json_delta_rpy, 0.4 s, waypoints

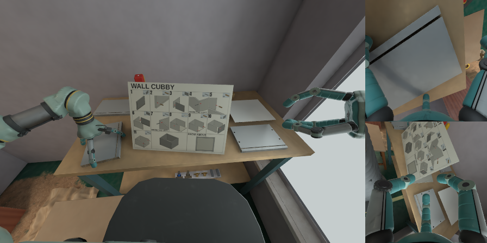R 345 -274 1082, 49 70 -52, 83 -56 2, 50, tips 0 -33 146, 29 17 147, -29 17 147. L 404 376 820, -18 -5 -98, -94 -30 19, 142, tips 0 103 132, 89 -51 133, -89 -51 133. Base. Head 1 45. Camera 106 2 1298, 71 2 -71, 2 -100 0

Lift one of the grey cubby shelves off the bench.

{"right": {"thumb": {"thumb_x": 0.0, "thumb_y": -0.3, "thumb_z": 0.2}, "index": {"index_x": -0.3, "index_y": 0.4, "index_z": 0.1}, "middle": {"middle_x": 0.3, "middle_y": 0.4, "middle_z": 0.1}}, "left": {"position": {"x": 0.2, "y": 0.0, "z": -3.9}, "rotation": {"roll": 0.0, "pitch": -0.1, "yaw": 0.0}, "thumb": {"thumb_x": 0.0, "thumb_y": -2.0, "thumb_z": 2.0}, "index": {"index_x": -1.8, "index_y": 0.9, "index_z": 1.4}, "middle": {"middle_x": 1.3, "middle_y": 0.4, "middle_z": 0.4}}}
